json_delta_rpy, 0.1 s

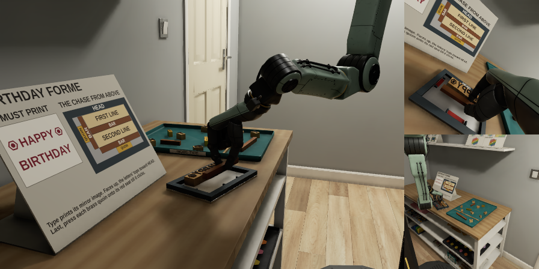R 354 418 56, 4 0 -100, 99 -10 4, 0, tips 20 43 149, 22 70 150, 8 54 76, -13 52 67. Base. Camera -53 1205 349, 50 -83 -24, -86 -51 0

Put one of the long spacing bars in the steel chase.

{"arm": {"position": {"x": -0.9, "y": -0.4, "z": -3.1}, "rotation": {"roll": 0.0, "pitch": 0.0, "yaw": -1.0}}}
